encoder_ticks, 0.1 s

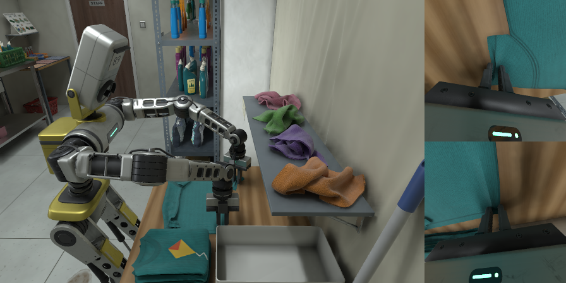R joints 102 24 -125 80 -80 72 -40, 514 -191 846, 0 -20 -98, 100 1 0, 13. L joints 94 9 -118 49 -68 72 -85, 581 102 845, 0 0 -100, -85 52 0, 14. Torso joints 372. Base. Camera 497 -945 1559, -2 89 -45, 100 2 -1
3210,2322,625,2954,1134,2869,1594,13,3114,2149,702,2610,1272,2863,1078,14,372,0,0,2048

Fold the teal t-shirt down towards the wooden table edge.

3213,2329,622,2972,1129,2865,1605,7,3119,2162,699,2638,1268,2855,1091,7,372,0,0,2048
